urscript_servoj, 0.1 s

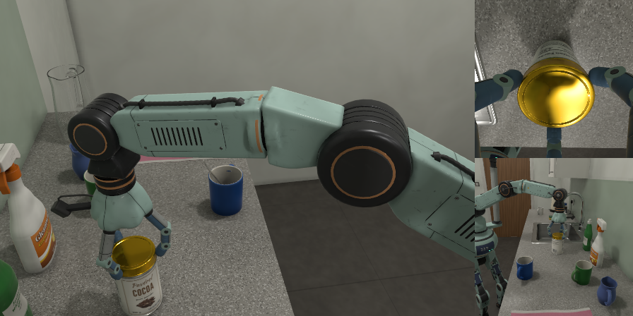R joints -21 51 41 -3 82 95, 620 236 129, 0 -1 -100, 28 -96 1, 77, tips 0 -44 146, 42 24 146, -41 24 146. Torso joints 290. Camera 165 543 672, 49 -67 -56, -81 -59 -1
servoj([-0.3665, 0.8912, 0.7176, -0.0493, 1.4225, 1.6551])
rq_move(117)
set_thumb([0.000, -0.044, 0.146])
set_index([0.042, 0.024, 0.146])
set_middle([-0.041, 0.024, 0.146])
set_torso([0.290])

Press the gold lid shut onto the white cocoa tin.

servoj([-0.3666, 0.8889, 0.7157, -0.0490, 1.4258, 1.6547])
rq_move(143)
set_thumb([0.000, -0.011, 0.135])
set_index([-0.002, -0.001, 0.126])
set_middle([0.002, 0.000, 0.127])
